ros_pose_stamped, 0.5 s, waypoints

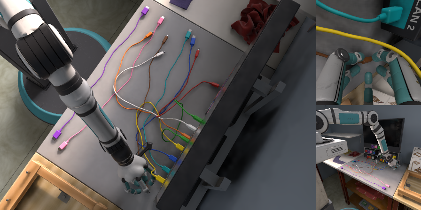R 718 -282 30, 60 -28 -75, 30 -79 54, 37, tips 0 -27 146, 25 -8 146, 15 21 146, -15 21 147, -25 -8 147. Base. Camera 748 -245 1274, -11 19 -98, 85 53 1
pose: {position: {x: 0.7181, y: -0.2821, z: 0.0299}, orientation: {x: 0.905, y: 0.234, z: 0.274, w: 0.227}}
gripper: {position: 0.0367}
thumb: {thumb_x: 0.0000, thumb_y: -0.0267, thumb_z: 0.1465}
index: {index_x: 0.0246, index_y: -0.0079, index_z: 0.1462}
middle: {middle_x: 0.0152, middle_y: 0.0211, middle_z: 0.1463}
ring: {ring_x: -0.0153, ring_y: 0.0213, ring_z: 0.1467}
little: {little_x: -0.0249, little_y: -0.0081, little_z: 0.1468}
base: {forward: 0.0000, left: 0.0000, turn_left: 0.000}

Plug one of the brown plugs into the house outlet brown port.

pose: {position: {x: 0.7187, y: -0.2827, z: 0.0225}, orientation: {x: 0.905, y: 0.234, z: 0.274, w: 0.227}}
gripper: {position: 0.0117}
thumb: {thumb_x: 0.0000, thumb_y: -0.0143, thumb_z: 0.1467}
index: {index_x: 0.0134, index_y: -0.0041, index_z: 0.1466}
middle: {middle_x: 0.0082, middle_y: 0.0120, middle_z: 0.1467}
ring: {ring_x: -0.0072, ring_y: 0.0104, ring_z: 0.1462}
little: {little_x: -0.0121, little_y: -0.0038, little_z: 0.1464}
base: {forward: 0.0002, left: 0.0000, turn_left: 0.000}
